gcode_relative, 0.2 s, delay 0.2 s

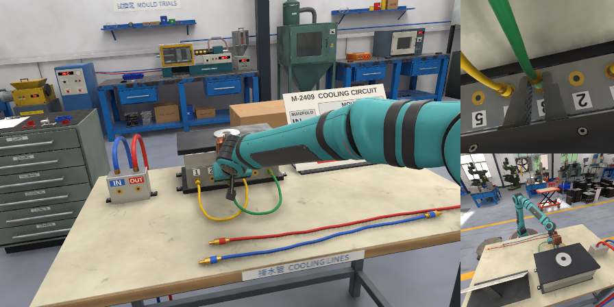R 870 238 905, 74 -7 -67, 10 100 0, 14. Camera -12 447 1344, 91 -22 -36, -27 -96 -7

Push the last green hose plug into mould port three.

G91 G1 X8.2 Y-0.8 Z-0.4 A0.0 B0.0 C0.0 S0.4
